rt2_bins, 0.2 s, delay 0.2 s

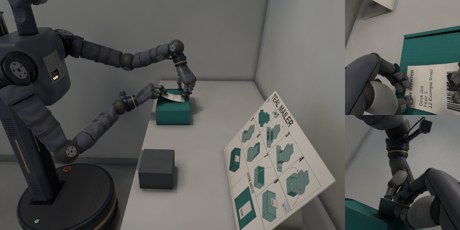R 573 92 855, 86 36 -36, 38 1 93, 0, tips 15 41 124, 23 53 125, 6 54 124, -10 43 56, -22 41 51. L 663 107 847, -9 11 -99, -58 80 14, 11, tips 15 -34 124, 24 -60 125, 6 -60 125, -10 -40 66, -21 -39 60. Base. Camera 664 -998 1380, -4 86 -51, 100 4 -1

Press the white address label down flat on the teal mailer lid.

0 128 128 128 128 128 128 255 128 128 128 128 128 128 128 128 128 128 128 128 128 128 128 128 128 128 128 128 128 223 128 128 128 128 127 128 128 128 128 128 128 128 128 128 128 128 128 128
